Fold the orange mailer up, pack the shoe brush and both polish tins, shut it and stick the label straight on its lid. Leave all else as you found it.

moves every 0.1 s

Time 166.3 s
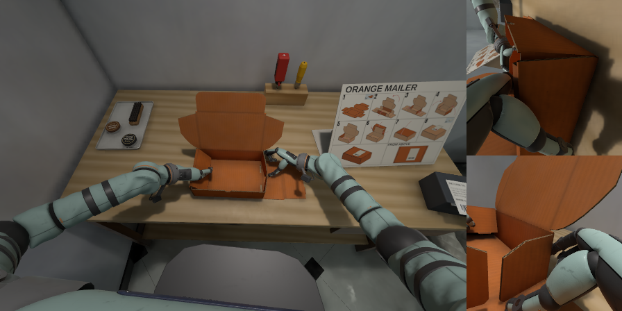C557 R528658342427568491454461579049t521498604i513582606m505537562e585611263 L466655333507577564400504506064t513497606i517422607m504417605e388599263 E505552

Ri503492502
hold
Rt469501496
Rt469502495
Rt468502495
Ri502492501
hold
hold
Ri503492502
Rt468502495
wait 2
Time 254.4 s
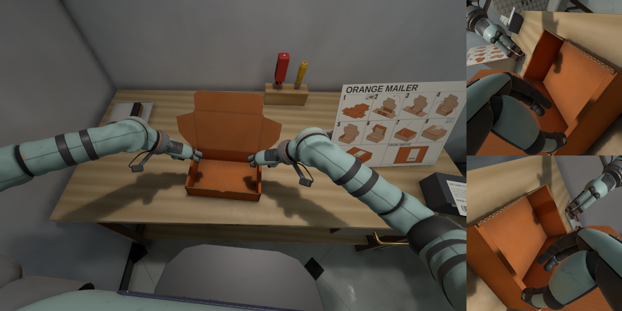C557 R521636327502595532400499509035t513515604i517563606m503563605e597602265 L463635333505595531400502510034t513484604i518438605m503438605e382574281 E505552

L501499498
hold
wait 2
R501499498 L500499498
R501499497
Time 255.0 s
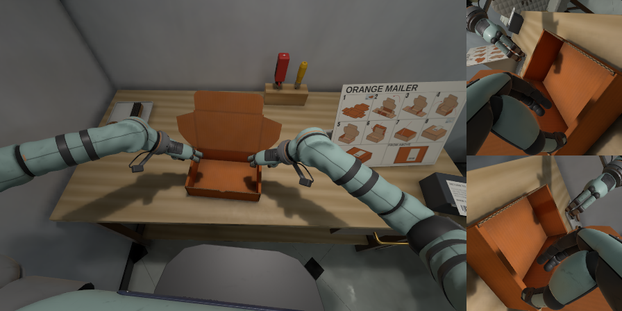C557 R521636327501595532400499509034t513516604i517563606m503563605e597602265 L463636333505595531400502510034t513484604i518438605m503438605e382574281 E505552

hold
hold
hold
R517484499497507503500 L496493499500496497500t500504500i500496500m500495500
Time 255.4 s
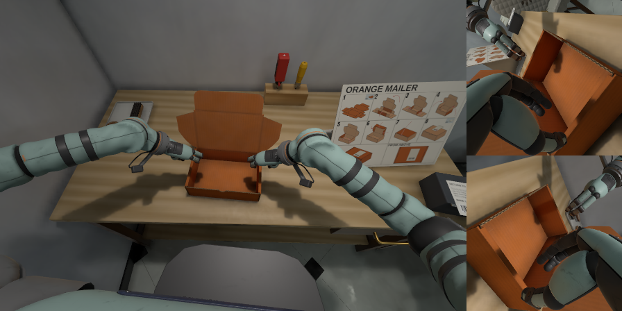C557 R522635327501595531401498510034t513516604i517563606m503563605e597602265 L463635333506595531400503509034t513484604i518437605m503438605e382574280 E505552

R534470498494513506500 L490487499500491495500t500510500i500490500m500489500
R540465497494515508500 L488484498501489495500t500510500i500490500m500489500
R540465497494515508500 L488484498501489495500i500493500m500493500
R540465497493515507500e527480485 L488485499501490494500
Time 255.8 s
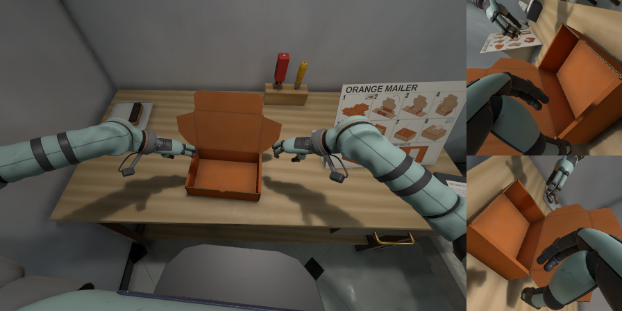C557 R539620326497597523406489533034t513516604i517563606m503563605e610595259 L457629333508594533401511493054t512494604i518427605m503427605e377569275 E505552

R540465498493515507500 L488485500500490494500
R540465499493515507500 L488485500500489494500
R540465499494515507500 L488485500501489494500
R540465497494515507500 L488485499501489494500
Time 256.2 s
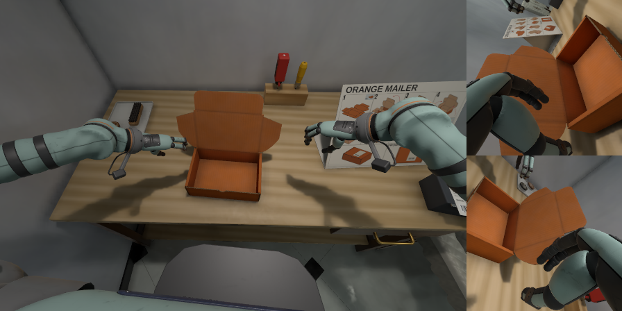C557 R556605325491598515418484555034t513516604i517563606m503563605e622584252 L452623333511593535405520477055t513495604i518427605m503426605e373565269 E505552

R537468497494514507500 L489486499501490495500
R523480498496509505500 L493491499500494497500
R508492499
hold
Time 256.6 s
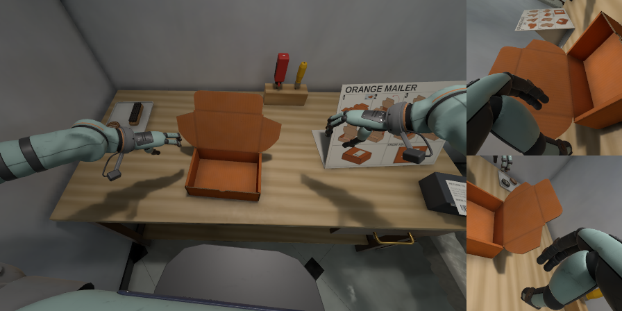C557 R564598325486598511425482564034t513516604i517563606m503563605e627576247 L449620333512592536408524470055t513495604i518427605m503426605e370562266 E505552

hold
hold
hold
L500498498
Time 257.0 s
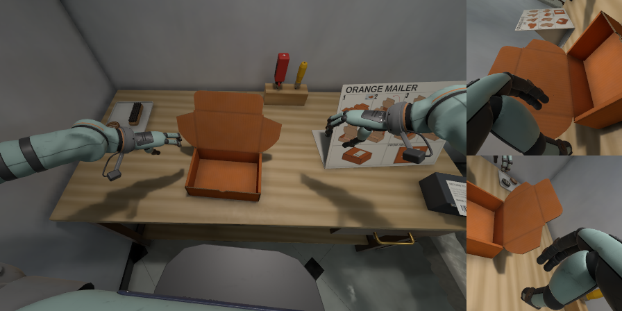C557 R564598325486598511425482564034t513516604i517563606m503563605e627576247 L449620333512592536408524470055t513495604i518427605m503426605e370562265 E505552

R500499498
L499498499
hold
hold
hold
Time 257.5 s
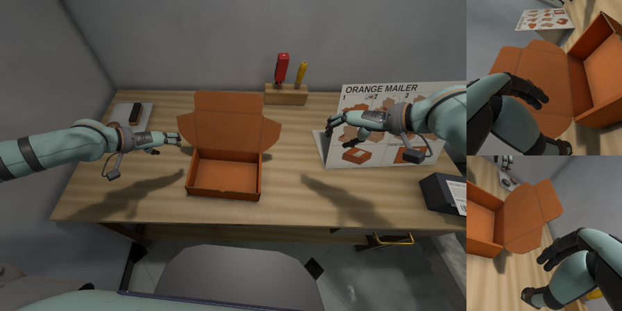C557 R564599324486598511425482564034t513516604i517563606m503563605e627576247 L449620333512592536408524470055t513495604i518427605m503426605e370562265 E505552

L500498500500499500500
L499498505500497500500
L496497514500494499500
L493495524499489499500e505512506
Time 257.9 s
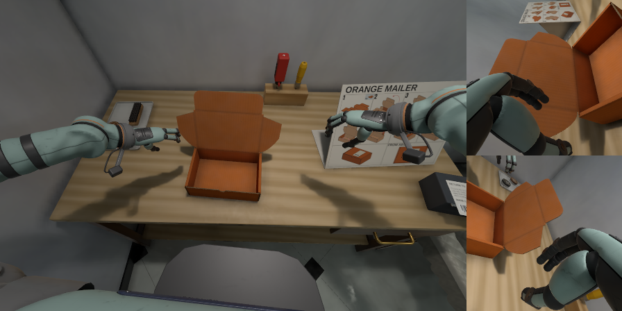C557 R564598325486598511425482564034t513516604i517563606m503563605e627576247 L448619338510593536410525463055t513495604i518427605m503426605e371563266 E505552

L488492535498484498500e507516508
L484489544498478496500e509515512
L479486552498472494500e512517515
R500498499 L473482558498467491500
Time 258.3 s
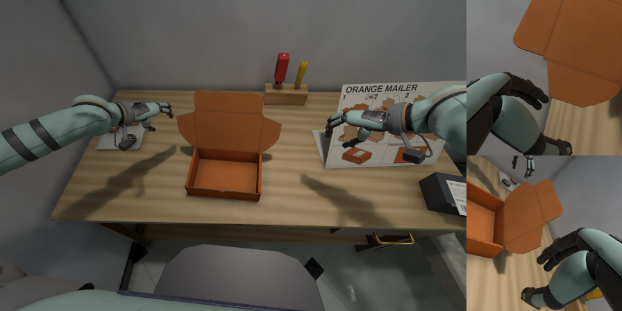C557 R564598324486598511425482564034t513516604i517563606m503563605e627576247 L440614358505594535431528433055t513495604i518427605m503426605e375569271 E505552

L467479560498461488500
L462477560499456484500e521522520
L456478557501453480500e523520521
L452480552503450477500e526520521
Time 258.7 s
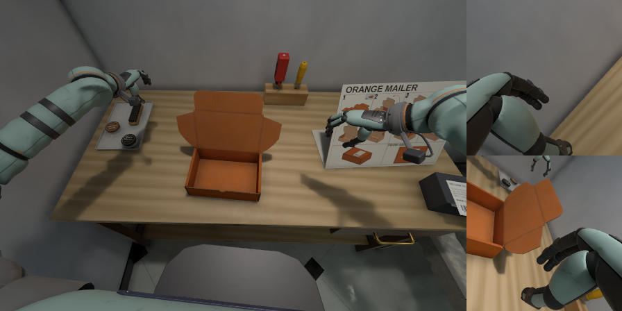C557 R564598324486598511425482564034t513516604i517563606m503563605e627576246 L423606384507593536495536407055t513495604i518427605m503426605e383577279 E505552

L450484544505449475500e528519521
L449489535507449474500e529517520
L451495525508450475500e530515519
L456501515509453477500e530512518
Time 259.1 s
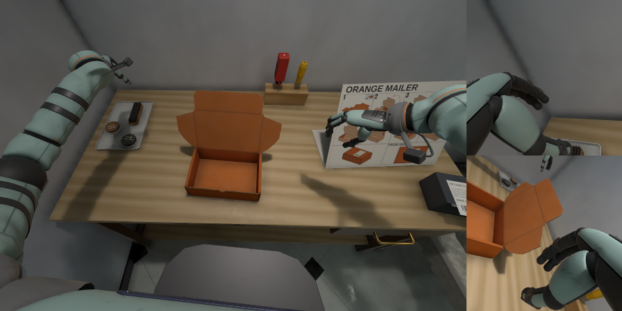C557 R564598324486598511425482564034t513516604i517563606m503563605e627575246 L401602399511585551571529436056t513495604i518427605m503426605e395584288 E505552

L463506507509457480500e529510516
L469510502509462484500e527507514
L476511498508467488500e524506512
L483509495507473491500e520503510
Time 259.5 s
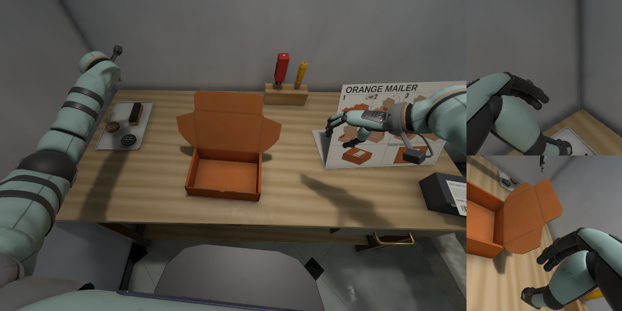C557 R564598324486598511425482564034t513516604i517563606m503563605e627575246 L389607400500577564598513484056t513495604i518427605m503426605e405587294 E505552

L488508494505479494500e515502508
L493505495504486497500e511500506
L497502497502493499500e507500504
hold
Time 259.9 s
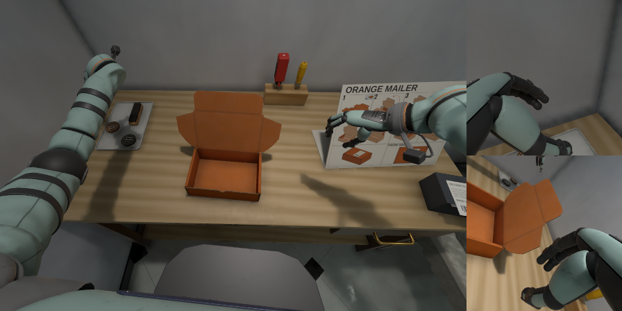C557 R564598324486598511425482564034t513516604i517563606m503563605e627575246 L386609399492574567600509502056t513495604i518427605m503426605e410588296 E505552

hold
hold
R500500499 L500501499
R500505499e502500502 L500506499e508512502
R499513499e505501503 L500513499e513525503
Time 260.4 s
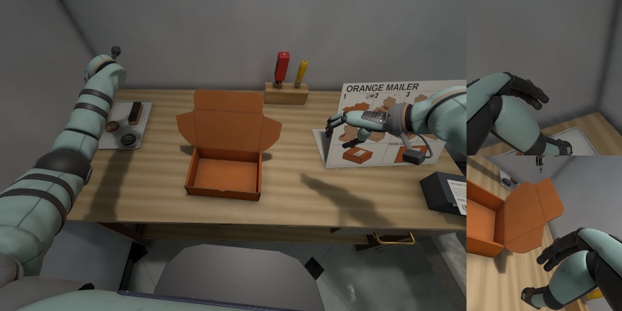C557 R564599324486598511425483564034t513516604i517563606m503563605e627574246 L386610398492574567600509502056t513495604i518427605m503426605e411588295 E505552

R500520500499500500500e506505504 L500520499e514533504
R500523500e506509503 L500524500500500500500e514534504
R500524499e505512502 L499525500e513533504
R500521499e504512503 L499521499500500500500e511531504
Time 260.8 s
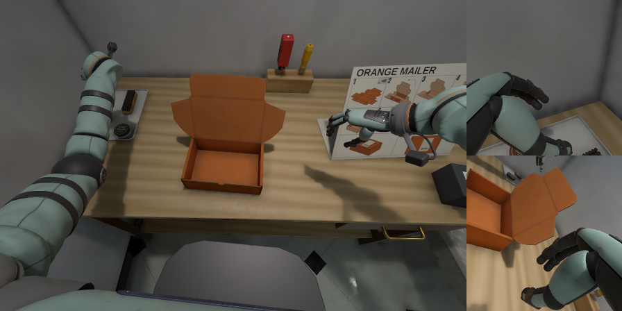C560 R564600319486599510425483564034t513516604i517563606m503563605e629567241 L385611394493575566600508501056t513495604i518427605m503426605e416593291 E505552

R500520499e504513503 L500520498e510530504
R499518498e504513504 L500518498e509529505
R499518499e504513504 L500518499e510529505
R500518500e503513504 L500518500e511529506
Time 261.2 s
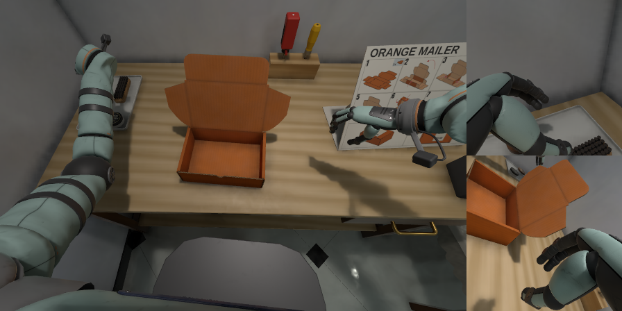C562 R563598314486599510425483564034t513516604i517563606m503563605e631561238 L385609388493575566600508501056t513495604i518427605m503426605e420596287 E505552

R500518499e504512504 L500517500e510529506
R500518499e504511504 L500518499e512530506
R500517498e503511504 L499518498e514530507
R500516498e503510504 L500516499e516529508
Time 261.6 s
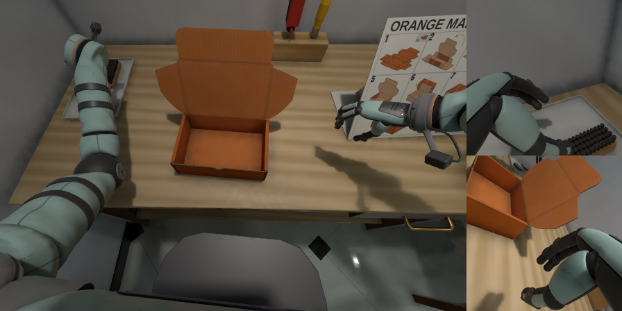C565 R562595308486599510425483564034t513516604i517563606m503563605e632554232 L384606382493575566600508501056t513495604i518427605m503426605e424598283 E505552

R499513498e503506504 L500511499e518527510
R499506499501500500500e502501503 Le519520511
Re501497502 L500498499501499500500e515507508
R500498498 L500497498e507499503
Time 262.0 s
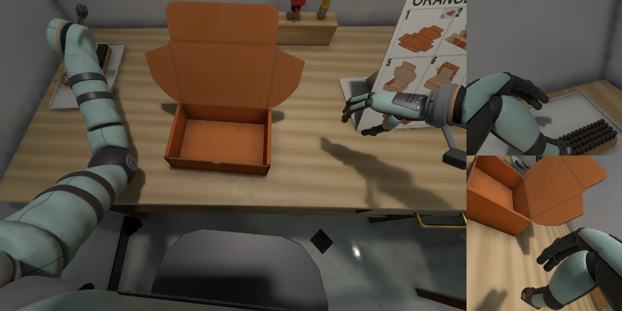C567 R562590304487598511425483564034t513516604i517563606m503563605e633546229 L383600378493574567600508502056t513495604i518427605m503426605e431599282 E505552

Le502497500
hold
hold
E504496
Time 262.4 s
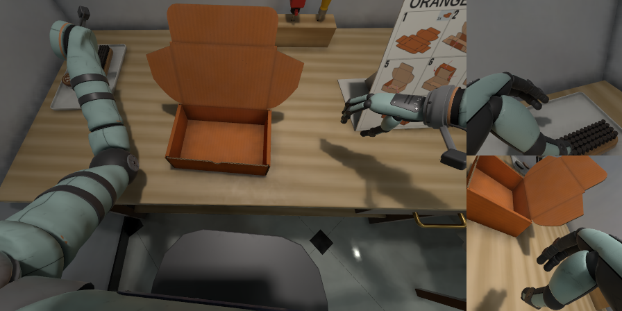C567 R562591304486598511425483564034t513516604i517563606m503563605e633547229 L384601378492574567600508502056t513495604i518427605m503426605e432599283 E505552

E524481
E553459
E579440
E587433
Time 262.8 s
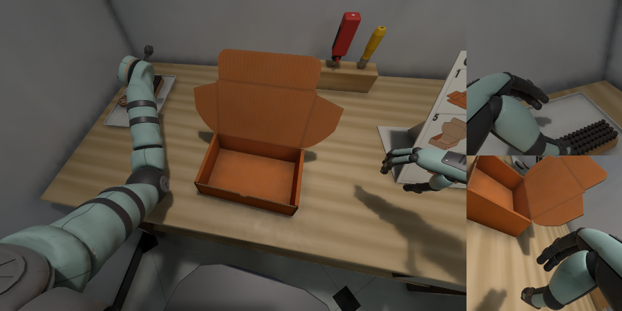C556 R577594285489598514441483579034t513516604i517563606m503563605e629550197 L419605397507574567598508480056t513495604i518427605m503426605e446602294 E518542

E573444
hold
hold
hold
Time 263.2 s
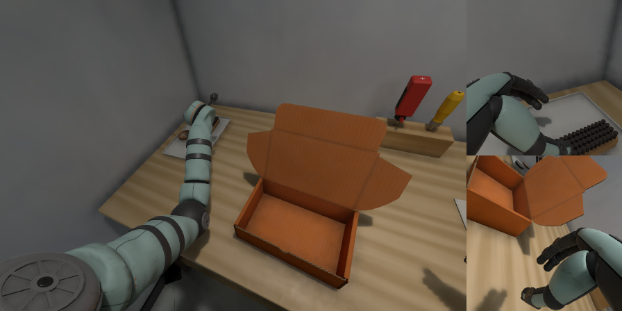C545 R586598267492598515457483589034t513516604i517563606m503563605e621554170 L454608408520574564592508461056t513495604i518427605m503426605e459606301 E530533

hold
hold
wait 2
Le505498500
L499498500e518496499
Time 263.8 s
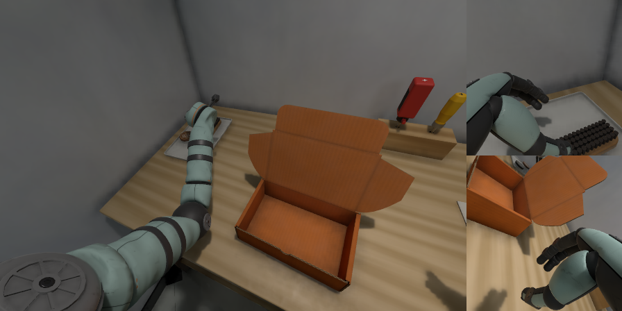C545 R586598267492598515458483589034t513516604i517563606m503563605e620554169 L454609408520574564592508461056t513495604i518427605m503426605e461606301 E530533

Le529492498
Le532489497
Le531486497
Le530484498
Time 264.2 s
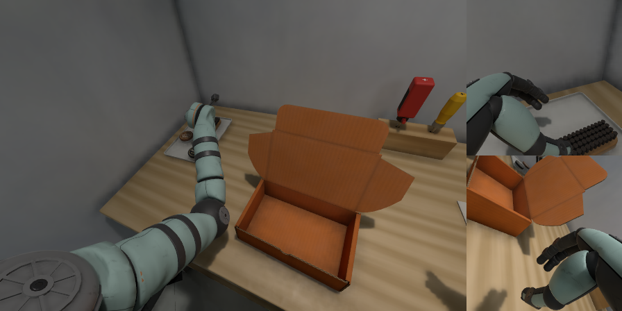C545 R586598267492598515458483589034t513516604i517563606m503563605e620554169 L454608408521574564592508461056t513495604i518427605m503426605e473602300 E530533

Le522486499
L500499499
hold
hold
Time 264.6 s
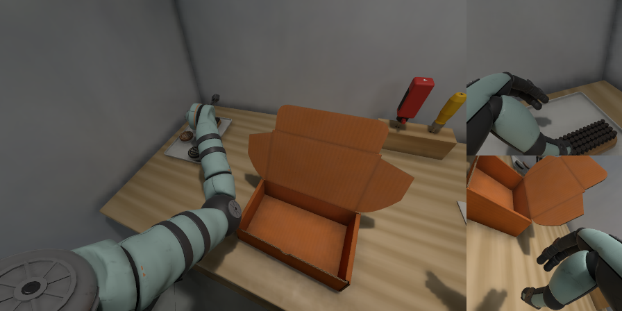C545 R586598267492598515458483589034t513516604i517563606m503563605e620554169 L455608408521574564592508461056t513495604i518427605m503426605e479598299 E530533

R499498499
L499500501
L506508510500499501500
L514518521
L514527521500499500500
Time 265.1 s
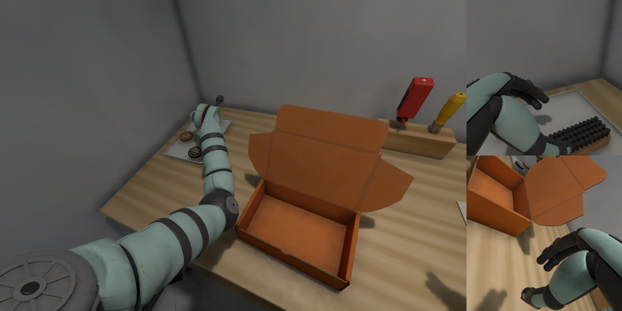C545 R586598267492598516458483589034t513516604i517563606m503563605e620554169 L458613413519575564592509462056t513495604i518427605m503426605e477597303 E530533

L509532515
L504528507501499500500
L500520501
L499511499
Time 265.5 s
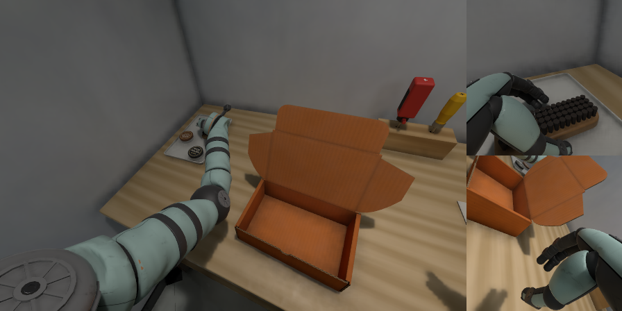C545 R586598266492598515458483589034t513516604i517563606m503563605e620554169 L460625417518574565593510463056t513495604i518427605m503426605e473596305 E530533

hold
hold
hold
L499500499t498496500i500502500m500502500
Lt499494500i500505500m500505500
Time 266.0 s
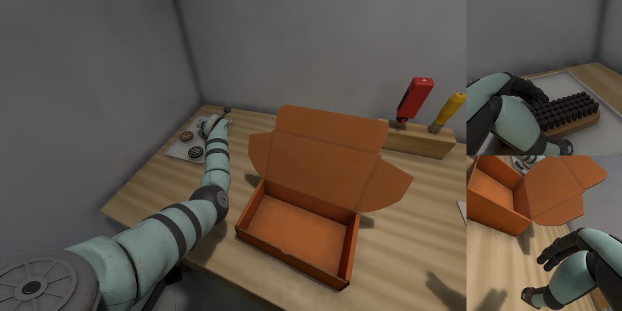C545 R586598267492598515458483589034t513516604i517563606m503563605e620554170 L460625417518574565592510463055t514494604i518427605m504426605e472597305 E530533

L499499500
Lt499494500i500505500m499505500
Li500505500m499505500
Lt499496500i500505500
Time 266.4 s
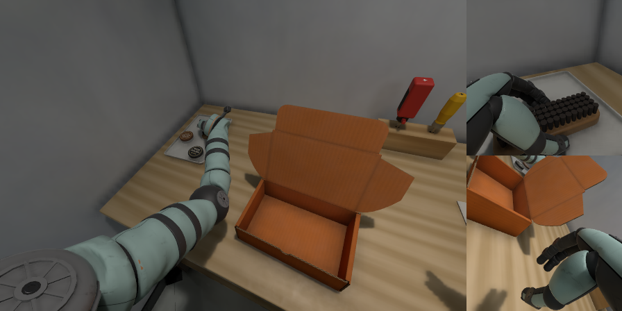C545 R586598267492598515458483589034t513516604i517563606m503563605e620554169 L460625417518574565592510463043t513488604i518433605m504430605e472596305 E530533

Lt499496500i500505500m500505500
Li500505500m500505500
Lt500501500i500501500m500505500
L499499499m500505500
